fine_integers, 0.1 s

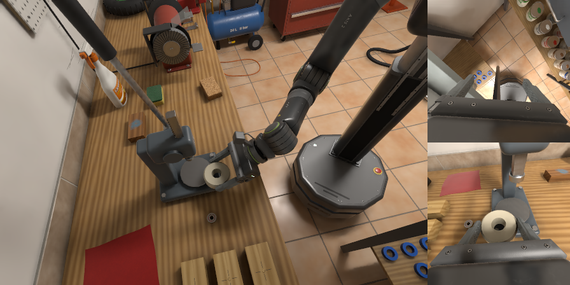R 655 -414 73, 58 -58 -57, -71 -71 0, 79. L 641 234 102, 0 0 -100, 0 -100 0, 110. Camera 839 -229 640, -40 -38 -84, -55 83 -11
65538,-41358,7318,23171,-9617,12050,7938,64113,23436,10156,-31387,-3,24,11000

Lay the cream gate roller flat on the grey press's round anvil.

66106,-45433,7376,23154,-9614,12104,6939,64094,23420,10165,-31388,-5,8,11000
